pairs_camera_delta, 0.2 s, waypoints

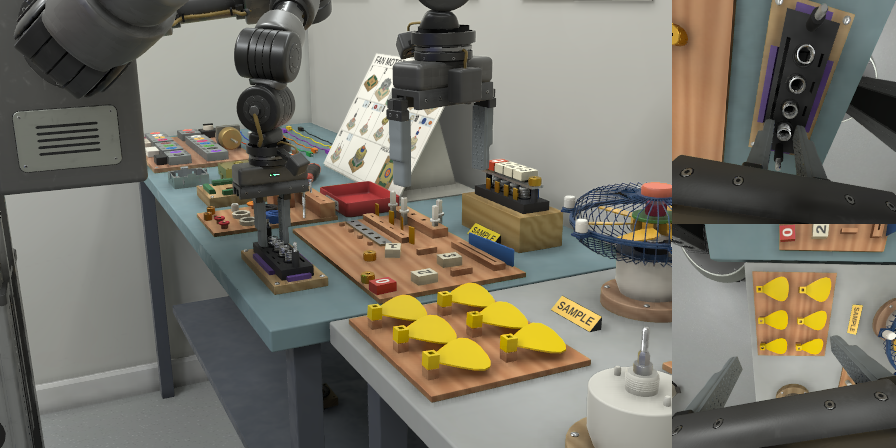R 122 -66 919, 3 96 29, 81 -19 55, 110. L -100 21 1285, 3 96 28, -93 13 -35, 25. Base. Camera 1274, -3 -96 -28

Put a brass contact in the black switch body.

R: position x=+0 y=+0 z=+0 | L: position x=+0 y=+0 z=+0 grip=-3 | base forward=+0 left=+0 turn_left=+0.0
